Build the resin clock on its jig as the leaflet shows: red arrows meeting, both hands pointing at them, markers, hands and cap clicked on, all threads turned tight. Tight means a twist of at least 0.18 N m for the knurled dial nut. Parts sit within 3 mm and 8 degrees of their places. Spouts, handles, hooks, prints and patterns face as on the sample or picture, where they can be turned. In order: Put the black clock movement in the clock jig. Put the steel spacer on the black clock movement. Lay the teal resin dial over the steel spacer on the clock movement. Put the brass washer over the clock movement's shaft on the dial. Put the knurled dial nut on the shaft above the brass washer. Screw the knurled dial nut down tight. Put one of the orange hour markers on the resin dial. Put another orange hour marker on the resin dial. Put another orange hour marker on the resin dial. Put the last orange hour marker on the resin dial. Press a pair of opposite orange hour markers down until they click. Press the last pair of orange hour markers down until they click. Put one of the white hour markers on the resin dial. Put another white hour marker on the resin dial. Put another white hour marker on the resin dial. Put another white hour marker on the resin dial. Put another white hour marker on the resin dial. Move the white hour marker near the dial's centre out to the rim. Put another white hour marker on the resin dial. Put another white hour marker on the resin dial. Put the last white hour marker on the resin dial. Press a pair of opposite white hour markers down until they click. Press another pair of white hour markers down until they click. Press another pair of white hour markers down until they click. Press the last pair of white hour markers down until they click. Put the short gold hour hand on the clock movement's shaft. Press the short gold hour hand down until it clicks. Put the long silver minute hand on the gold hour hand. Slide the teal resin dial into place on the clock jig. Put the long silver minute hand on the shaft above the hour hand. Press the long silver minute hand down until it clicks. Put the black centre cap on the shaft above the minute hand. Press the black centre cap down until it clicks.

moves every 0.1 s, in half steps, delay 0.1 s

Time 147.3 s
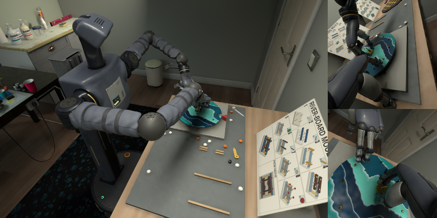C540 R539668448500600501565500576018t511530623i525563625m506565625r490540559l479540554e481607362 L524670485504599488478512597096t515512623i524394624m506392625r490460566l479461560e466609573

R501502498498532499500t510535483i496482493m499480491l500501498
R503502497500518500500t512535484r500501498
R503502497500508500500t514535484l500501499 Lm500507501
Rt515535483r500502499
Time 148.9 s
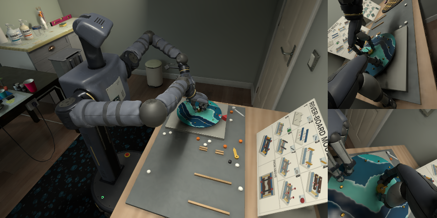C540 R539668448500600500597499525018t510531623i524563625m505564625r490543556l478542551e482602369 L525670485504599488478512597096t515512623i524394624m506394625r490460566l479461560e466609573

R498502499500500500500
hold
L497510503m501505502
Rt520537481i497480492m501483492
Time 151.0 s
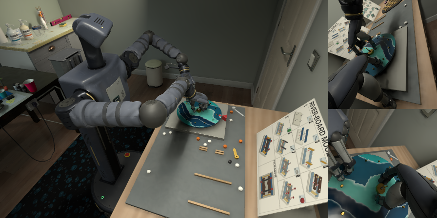C540 R539668448500600501596499527031t515524624i524570625m506570625r490541564l478540558e482602368 L524670485504599488479513597096t515512623i524394624m506395625r490460566l479461560e466608573

hold
Rr500500502l501500501 Lm500500501
hold
Rt501500501l500499501 Lm500499501
R500502500
R501498498500504500500 L497504503m499499500
R501490496497506501500t500503500i500497500m500497500e502512501 L497498501
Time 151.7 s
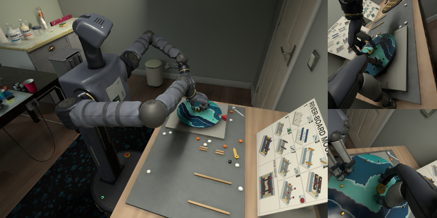C540 R539667448500600501597499526031t516524625i524570625m506570625r490541566l478539560e482602368 L524670485504599488478512597096t515512623i524394624m506394626r490460566l479461560e466608573

R501476498t500509498i499497500m500496499r500500499l501500499e500502500 L497494501
R497466495500502500500t500520494i499492498m500492497r500500497l501501497 L497486501
R492454474500508500500t499500500i500499500m500499500r500499500l501500500 L498476506502502501500m501500500
R487452450500516500500r500500501l500500501 L503466511504506499500
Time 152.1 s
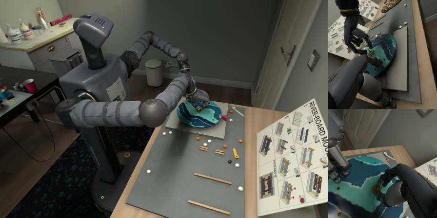C540 R539662447500600500597500523013t516537622i523564624m506564623r490541565l479539558e482601368 L525668485503599490479511597096t515512623i524394624m506394626r490460566l479461560e466609573

R485468422500522500500m500503502 L524462531508512501500
R483490404500526500500 L542460551510518501500
R483500398500528500500e469490433 L553460565511522504500
R480502399497528501500t500499500 L550462567511520504500
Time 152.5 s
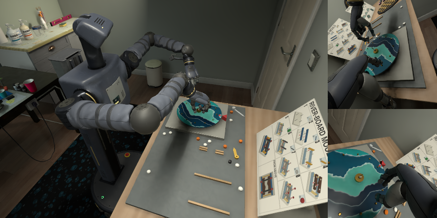C540 R536656427500600500600500504025t515527624i524567625m506567625r490540566l479539560e475595353 L533658495501600496491504600096t515512623i524394624m507394626r490460566l479461560e470613572

R479508401497526501500 L538470552510514503500
R479522407497526501500 L524482535506508500500
R484552432499522502500 L511492518
R491576462500516500500e500540485
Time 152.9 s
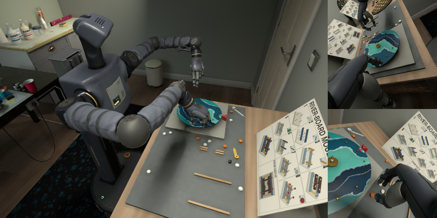C540 R532661408499600500599501485025t515527624i524567625m506567625r490540566l479539560e469597341 L539653503500600501498499600096t515512623i524394624m507394626r490460566l479461560e475617570

R496572486
R496550499498502499500
R497526501
R497508501
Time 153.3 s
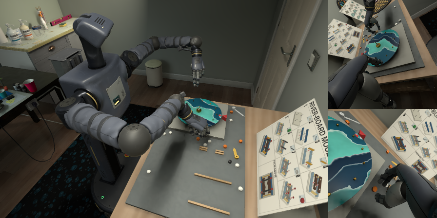C540 R532672406500600499598500482025t515527624i524567625m506567625r490540566l479539560e470603341 L539653504500600501498499600096t515512623i524394624m507394626r490460566l479461560e475617570

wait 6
R497500501
hold
hold
hold
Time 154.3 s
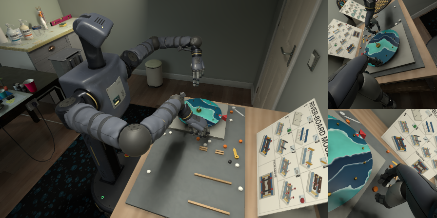C540 R532672406500600499598500482025t515527624i524567625m506567625r490540566l479539560e470603341 L539653503500600501498499600096t515512623i524394624m507394626r490460566l479461560e475617570

R499518502500498500500
R501532503502496501500t500505500i500497500m500496500
R502536501i500496500m500495500
R501530498503498499500t500505500i500496500m500495500
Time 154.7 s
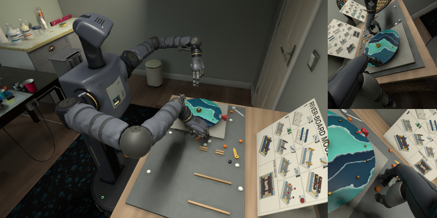C540 R533677407499600500599501484019t515530624i524564625m506564625r490540566l479539560e471606341 L539653503500600501498499600096t515512623i524394624m507394626r490460566l479461560e475617570

R496518501t500505500i500496500m500495500
R496506501t500501500i500501500m500499500
Rt501507498i499497499m500497499r500500499l500500499
Rt501513495i499494498m500494497r500500497l500500497
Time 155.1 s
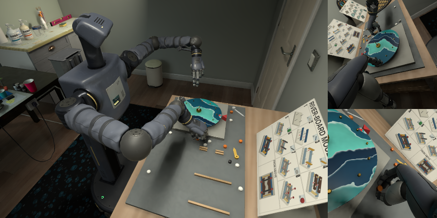C540 R532679407500600501599500484013t515533624i523562625m506560625r490540566l479539559e471608341 L539653504500600501498499600096t515512623i524394624m507394626r490460566l479461560e475617570

Rt502518494i499491498m500492497l501500497
R500500500t502516495r500500497
R497484501r500500497l501501498e501486504
R497462503498498499500t501514495l501500498
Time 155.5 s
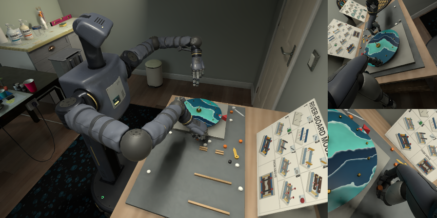C540 R532678407499600501599501484008t515537623i524561625m506558625r491540562l479539556e470606341 L539653503500600501498499600096t515512623i524394624m507394626r490460566l479461560e475617570

R495430509498492499500t501512496i498492497r500500497l500500498
R492412518500488500500l500500498
R482430551500482500500t501511496r499500497l500500498e505466516
R469462583500478500500l500501498e523478541
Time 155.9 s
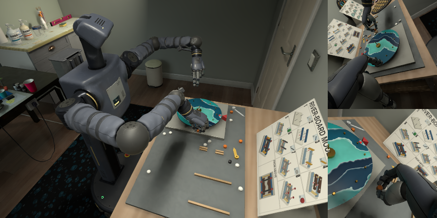C540 R531662411500600500600500493008t515536623i523560625m506558625r490540559l479540553e469598342 L539653503500600501498499600096t515512623i524394624m507394626r490460566l479461560e475618570

R464486604500478500500r500501498e533490555
R463498608500478500500t501512496i499493498r500501498l500501499e535500562
R463500608500478500500t501513496l500501499e535504568
R462502605500478500500e531506567
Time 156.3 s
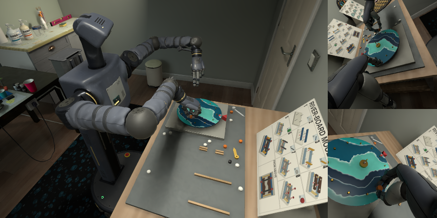C540 R524660434500600500600500509008t515536623i523560625m506558625r490541557l478541552e476596355 L539653504500600501498499600096t515512623i524394624m507394626r490460566l479461560e475617570

R462502603502482501500r500501499l500501499e529506572
R464504598502488501500e525510571
R472510575500494500500t501510497i499493498m499495498r500502499e522528555
R483518547t501509497i499494498m499496498e517544531
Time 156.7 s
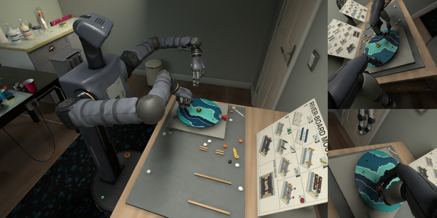C540 R517661454499600500598501519008t515536624i524560625m506558625r490542556l478542551e482597370 L539653504500600501498499600096t515512623i524394624m507394626r490460566l479461560e475618570

R491512520503498499500e510538509
Rt500508497i499495498m500497498e502518494
hold
Rt501509497
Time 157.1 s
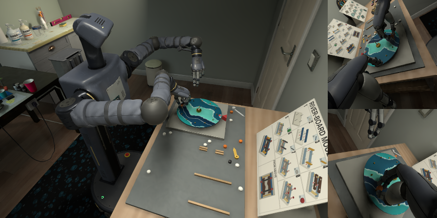C540 R516663456500600501598500520008t515536623i524560625m506558624r490543556l478542551e483601372 L539653503500600501498499600096t515512623i524394624m507394626r490460566l479461560e475617570

R497502501t502513496i499493498m500494498
R497508501e502518494
R496514499t502514496i498492498e503528497
R496518499t501513496i498491497e503532497
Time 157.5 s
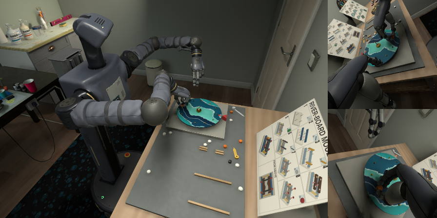C540 R516664456500600501598500520008t515536624i524560625m506558625r490543556l478542551e483604371 L539653503500600501498499600096t515512623i524394624m507394626r490460566l479461560e475617570

R496518499e502532494
R496518499t501509497i499493497m500496498e502536494
R498514499t501507498i499495498m500497499e501530496
Rt501506498e500522494
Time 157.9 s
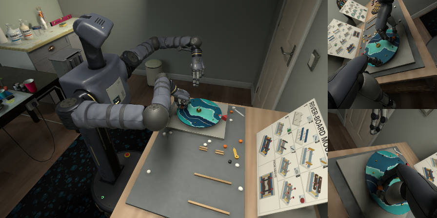C540 R516667456500600501598500519008t515536624i524560625m506558625r490543556l478542551e484609371 L539653503500600501498499600096t515512623i524394624m507394626r490460566l479461560e475617570

R497504501
hold
Rt501509498
Rt501507498
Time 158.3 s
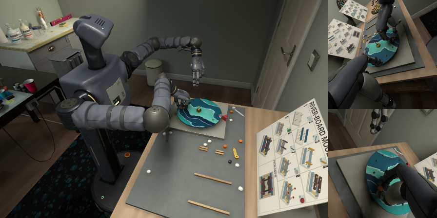C540 R516667456500600501598500520009t515535624i523560625m506558625r490543556l478542551e484611371 L539653503500600501498499600096t515512623i524394624m507394626r490460566l479461560e475618570

Rt500502500i500499500m500499500
Rt500499500i500501500m500501500
Rt500498500i500502500m500502500
Rt500497500i500504500m500504500
Rt500496500i500505500m500505500
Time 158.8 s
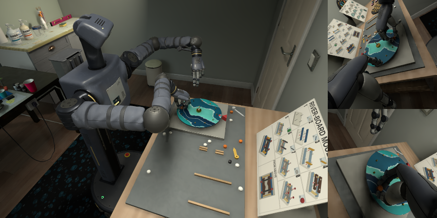C540 R516667456500600501598500520012t514533624i524561625m506559625r490543556l478542551e484611371 L539653503500600501498499600096t515512623i524394624m507394626r490460566l479461560e475618570

Rt500493500i500506500m500508500r500498504l500498504
Rt501492500i500503500r500499504l500499503
Rt501492500r500498507l501498506
hold
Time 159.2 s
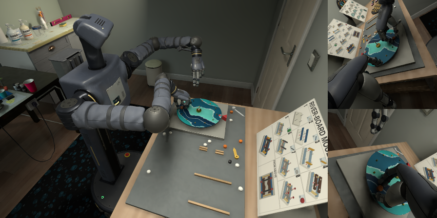C540 R516668456500600501598500520025t515527624i524567625m506567625r490542559l478540554e484611371 L539653503500600501498499600096t515512623i524394624m507394626r490460566l479461560e475618570

Rm501500501r500500503l500500503
Rt500501501i500500501r500500502l500500502
R498498499t500503501r500500502l500500502
R497482501t500503500e499508496
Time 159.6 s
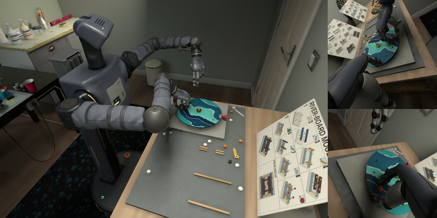C540 R516667456500600501598500520028t515525625i524567626m507567625r490541564l478539558e484611371 L539653503500600501498499600096t515512623i524394624m507394626r490460566l479461560e475618570

R501464496r500500502e499512491
R521462467e492508466
R544470436498498499500
R559484416500494500500
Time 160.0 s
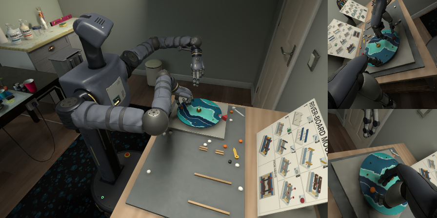C540 R519661452500600500598500520026t515526624i524567626m507567626r490541566l479539559e483611368 L539653504500600501498499600096t515512623i524394624m507394626r490460566l479461560e475617570

R565494410500492500500
R565500408500492500500
R565500410500492500500
R565500410500492500500e475510452
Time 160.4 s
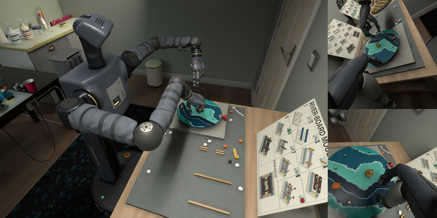C540 R533659433500600500597500525026t515526624i524567626m507567626r490541566l479539559e478612353 L539653503500600501498499600096t515512623i524394624m507394626r490460566l479461560e475617570

R565500410500492500500e477506461
R565500410499492497500e481508469
R563502409499492497500e488514477
R565500410500492500500e490514484
